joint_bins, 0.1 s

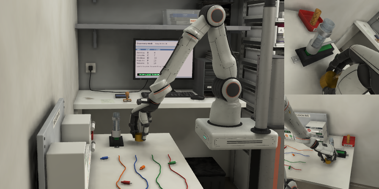R joints -12 9 140 -77 45 116, 479 -33 925, -1 0 -100, 51 -86 -1, 40, tips 21 38 176, 34 99 178, 9 99 177, -14 58 85, -30 58 77. Torso joints 586. Camera 627 1718 1460, -9 -98 -18, -100 9 1

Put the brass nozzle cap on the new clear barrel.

128 116 126 139 136 108 48 128 128 128 128 128 128 128 128 128 128 128 127 128 129 127 128
